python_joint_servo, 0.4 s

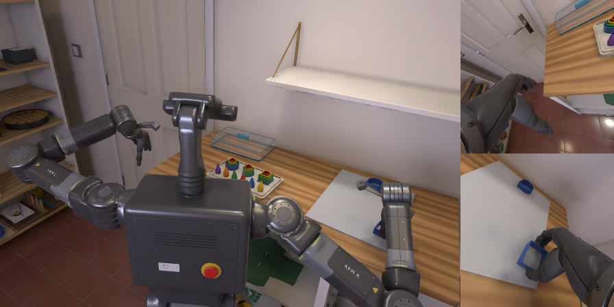R joints 133 131 -100 123 61 -87 27, 227 -596 45, 0 0 -100, 78 -63 0, 55, tips 15 10 124, 24 81 125, 6 81 125, -10 41 57, -22 41 52. L joints 104 68 -78 123 74 -84 55, 445 270 137, 0 0 -100, -100 0 0, 96, tips 15 12 123, 21 -106 124, 4 -106 125, -13 -107 122, -28 -104 102. Torso joints 252. Base. Camera -617 -131 758, 87 5 -49, 8 -100 2
right.servo_j([2.324, 2.281, -1.749, 2.153, 1.066, -1.523, 0.464])
right.gripper.move(0.055)
right.move_thumb(0.015, 0.010, 0.124)
right.move_index(0.024, 0.081, 0.125)
right.move_middle(0.006, 0.081, 0.125)
right.move_ring(-0.010, 0.041, 0.057)
right.move_little(-0.022, 0.041, 0.052)
left.servo_j([1.813, 1.192, -1.361, 2.153, 1.293, -1.467, 0.957])
left.gripper.move(0.096)
left.move_thumb(0.015, 0.012, 0.123)
left.move_index(0.021, -0.106, 0.124)
left.move_middle(0.004, -0.106, 0.125)
left.move_ring(-0.013, -0.107, 0.122)
left.move_little(-0.028, -0.104, 0.102)
torso.move(0.252)
base.move(0.000, 0.000, 0.000)

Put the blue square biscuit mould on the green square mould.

right.servo_j([2.337, 2.154, -1.659, 2.185, 1.136, -1.661, 0.565])
right.gripper.move(0.041)
right.move_thumb(0.015, 0.024, 0.123)
right.move_index(0.023, 0.074, 0.125)
right.move_middle(0.006, 0.073, 0.124)
right.move_ring(-0.010, 0.043, 0.056)
right.move_little(-0.021, 0.041, 0.052)
